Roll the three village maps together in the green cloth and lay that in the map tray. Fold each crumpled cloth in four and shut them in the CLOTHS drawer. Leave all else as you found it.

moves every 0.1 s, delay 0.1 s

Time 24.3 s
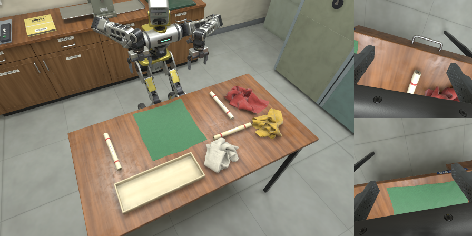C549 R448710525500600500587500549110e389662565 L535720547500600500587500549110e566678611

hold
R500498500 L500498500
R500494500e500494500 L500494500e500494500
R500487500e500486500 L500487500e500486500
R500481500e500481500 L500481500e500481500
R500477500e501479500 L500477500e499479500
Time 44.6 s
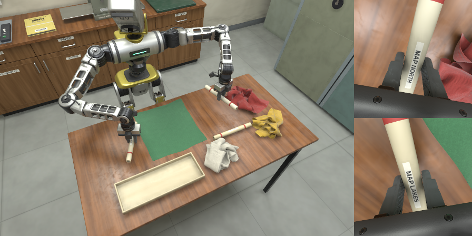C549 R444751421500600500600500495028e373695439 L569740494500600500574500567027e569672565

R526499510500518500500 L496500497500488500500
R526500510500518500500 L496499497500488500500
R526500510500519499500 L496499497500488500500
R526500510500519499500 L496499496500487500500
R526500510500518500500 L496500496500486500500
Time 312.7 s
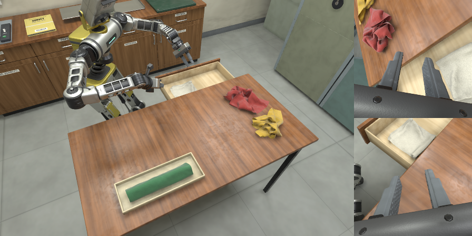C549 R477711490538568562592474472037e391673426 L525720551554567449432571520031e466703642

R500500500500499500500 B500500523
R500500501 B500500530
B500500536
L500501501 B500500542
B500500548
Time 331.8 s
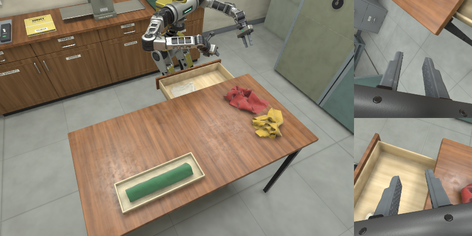C549 R564711565559568543575474439037e459674540 L631720603530567432445571545031e612703710

L500500499 B513499426
R499500500 B513499427
B513499431
B511499437
L500500501 B510499446
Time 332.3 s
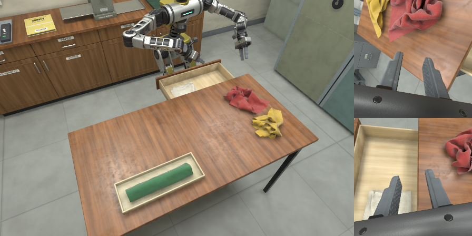C549 R539712546569568526555474421037e432674551 L614720563510567426460571558031e626703671

B508500455
R501500500 L501500501 B506500466
B504500479
R501500500 L501500501
hold
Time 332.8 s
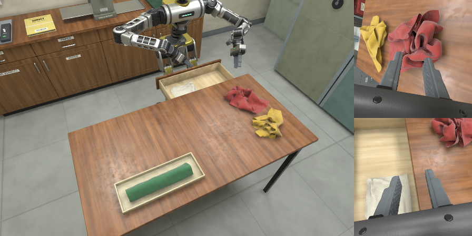C549 R523712538572568515542474413037e418674560 L600720544498567425470571564031e628703649

R501500501 L501500501
hold
hold
L501507489503501499497
L502514477507502498496
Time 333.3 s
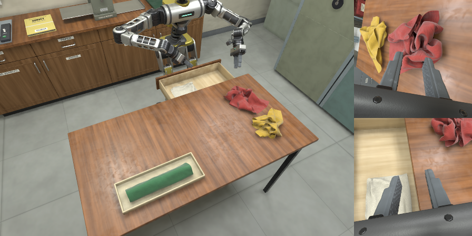C549 R523712538572568515542474413037e418674560 L600720544498567425469571564031e628703649

L502519468510504497500
L502522465511504496500
L502523464510504496500
L502523465510504497497
L502522469508503498500
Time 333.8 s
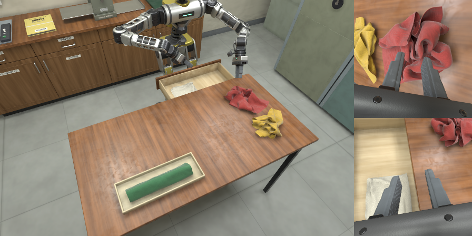C549 R523712538572568515542474413037e418674560 L601731528498579438478560577027e620702630

L501520475505501498500
L501518481
L501517486500500499500
L501516489
L500515490500500500500
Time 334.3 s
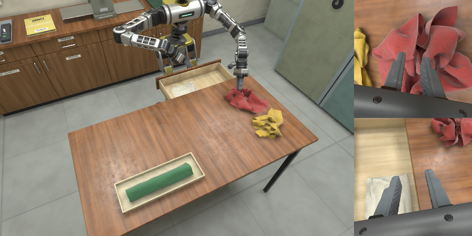C549 R523712538572568515542474413037e418674560 L602742515498584446482553583024e609701616

L499514491
L500513492
L500510494
L499507496
L500504498
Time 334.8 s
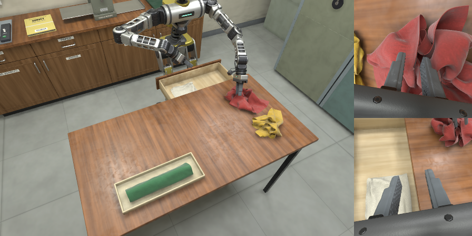C549 R523712538572568515542474413037e418674560 L602749510498584446482553583024e603701612

hold
hold
hold
L500500500
L500500500500500500476
hold
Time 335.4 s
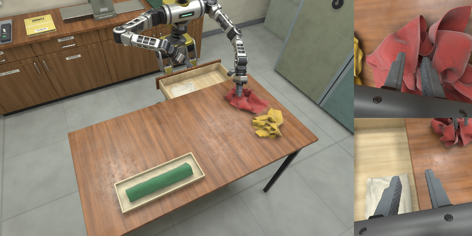C549 R523712538572568515542474413037e418674560 L602750509498584446482553583024e602702612

hold
hold
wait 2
L499495501
L499489503
L499484504
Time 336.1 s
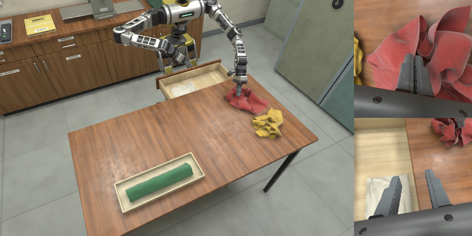C549 R523712538572568515542474413037e418674560 L601749510498584445482553583002e603701612

L498481504
L497478504
L497476504
L497472506500500502500
L497467507499500505500
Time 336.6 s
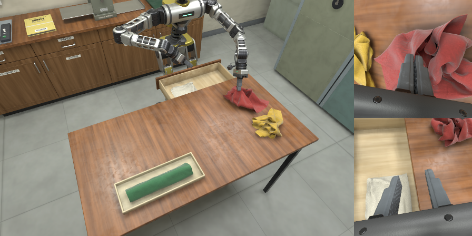C549 R523712538572568515542474413037e418674560 L600738512499584445482553583002e607698614

L498462509499499509500
L496457511499499512500
R500500500501500499500 L495453512499499513500
R499500499503500497500 L495452512499499514500e508490505
R499500498504500496500 L494453512499499514500e506491504
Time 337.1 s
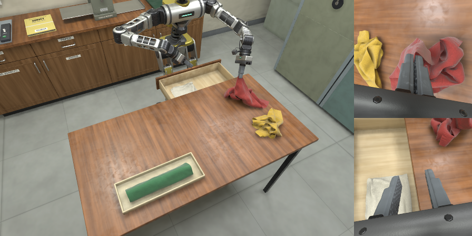C549 R523712539572568515542474413037e418674560 L598716517485581443471551581002e614692617

R499501498504499496500 L494455512499499513500
R499500499504499496500 L493456512501500510500
R498500499504499496500 L491457512503502509500
R498500498505499495500 L489458513503502508500
R499501498506499495500 L489458514503502507500
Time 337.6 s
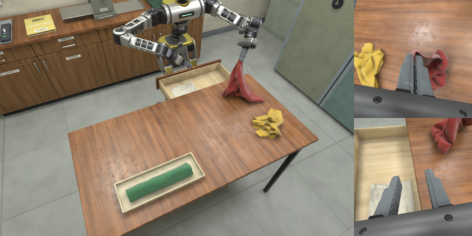C549 R523712538577561521542478412037e417676560 L595691524468576444461543581002e616684618

R499501498506499495500 L489458515503502507500
R499500499506499494500 L488459515503502508500
R498500499506499494500 L488461515503502507500
R498500498506499494500 L489464515503502507500
R498500497506499494500 L489467515503502507500
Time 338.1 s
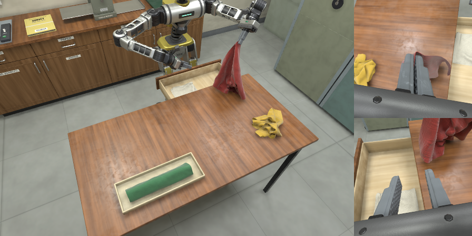C549 R522712537582549529541484410037e417680561 L588668532455574450458533585002e615673616

R498500498506499494500 L489470515503502506500
R498500498506499494500 L489473515503502506500
R498500498507499494500 L489475515504501506500
R498500497507499494500 L489476516504501506500
R498500497506499494500 L488477517504501506500
